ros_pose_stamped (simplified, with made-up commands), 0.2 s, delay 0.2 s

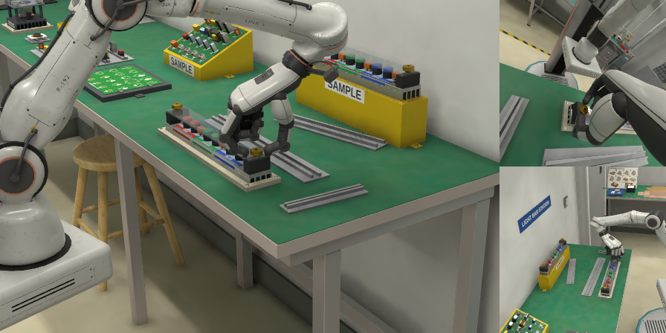R 483 -208 59, -1 7 -100, -82 57 5, 14, tips 24 41 154, 24 92 156, 9 62 103, -14 57 91, -30 55 82. Base. Camera -588 -1281 688, 64 66 -39, 71 -71 -3
pose: {position: {x: 0.4831, y: -0.2083, z: 0.0586}, orientation: {x: -0.461, y: 0.886, z: 0.034, w: 0.013}}
gripper: {position: 0.0143}
thumb: {thumb_x: 0.0242, thumb_y: 0.0411, thumb_z: 0.1544}
index: {index_x: 0.0244, index_y: 0.0918, index_z: 0.1564}
middle: {middle_x: 0.0092, middle_y: 0.0617, middle_z: 0.1026}
ring: {ring_x: -0.0139, ring_y: 0.0572, ring_z: 0.0914}
little: {little_x: -0.0303, little_y: 0.0555, little_z: 0.0824}
base: {forward: 0.0000, left: 0.0000, turn_left: 0.000}

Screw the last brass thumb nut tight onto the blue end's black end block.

pose: {position: {x: 0.4806, y: -0.2081, z: 0.0576}, orientation: {x: -0.763, y: 0.646, z: 0.034, w: -0.014}}
gripper: {position: 0.0146}
thumb: {thumb_x: 0.0239, thumb_y: 0.0408, thumb_z: 0.1548}
index: {index_x: 0.0241, index_y: 0.0917, index_z: 0.1564}
middle: {middle_x: 0.0092, middle_y: 0.0620, middle_z: 0.1031}
ring: {ring_x: -0.0140, ring_y: 0.0572, ring_z: 0.0920}
little: {little_x: -0.0300, little_y: 0.0557, little_z: 0.0835}
base: {forward: 0.0001, left: 0.0000, turn_left: 0.000}
